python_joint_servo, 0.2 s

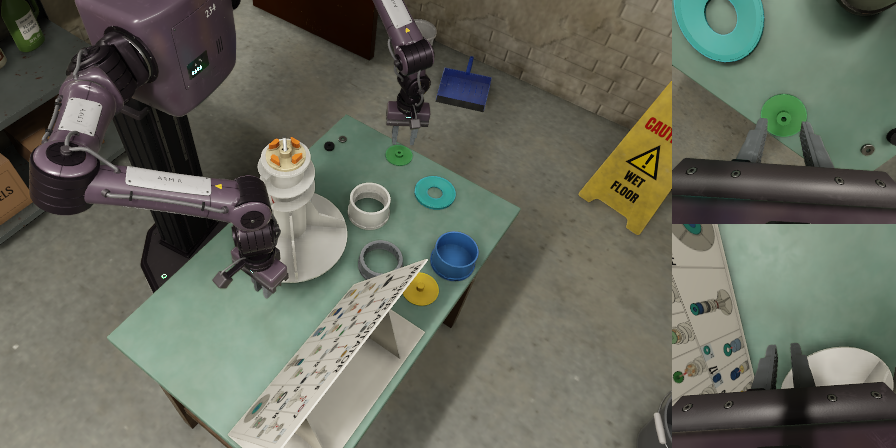R joints 113 56 -129 103 -68 8 53, 468 -317 873, 0 0 -100, -99 17 0, 15. L joints 97 45 -126 84 -59 8 67, 516 306 787, 0 0 -100, -89 -46 0, 38. Torso joints 699. Base. Camera 856 -755 1915, -26 52 -82, 88 48 2
right.servo_j([1.973, 0.986, -2.249, 1.791, -1.195, 0.136, 0.927])
right.gripper.move(0.015)
left.servo_j([1.686, 0.784, -2.196, 1.472, -1.037, 0.132, 1.172])
left.gripper.move(0.038)
torso.move(0.699)
base.move(0.000, 0.000, 0.000)

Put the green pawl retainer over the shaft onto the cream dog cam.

left.servo_j([1.621, 0.815, -2.186, 1.451, -0.996, 0.099, 1.247])
